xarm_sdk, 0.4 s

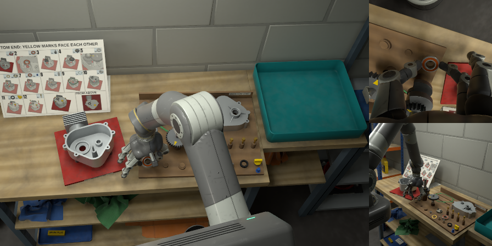R 570 159 59, 0 0 -100, -9 100 0, 40, tips 0 -33 175, 30 95 176, 0 30 177, -30 95 176. Base. Camera -160 240 1441, 52 -15 -84, -21 -98 4
arm.set_servo_cartesian([570.2, 159.1, 59.4, -180.0, 0.0, -174.7])
arm.set_gripper_position(226)
arm.move_thumb(0.0, -33.3, 175.3)
arm.move_index(30.3, 95.1, 176.3)
arm.move_middle(0.0, 30.4, 177.2)
arm.move_ring(-30.3, 95.1, 176.3)
base.move(0.0, 0.0, 0.0)

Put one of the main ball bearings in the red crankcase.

arm.set_servo_cartesian([570.8, 159.5, 81.6, -179.9, -0.1, -174.6])
arm.set_gripper_position(145)
arm.move_thumb(0.0, -18.7, 171.4)
arm.move_index(30.3, 94.6, 176.5)
arm.move_middle(0.0, 10.5, 171.1)
arm.move_ring(-30.3, 94.6, 176.5)
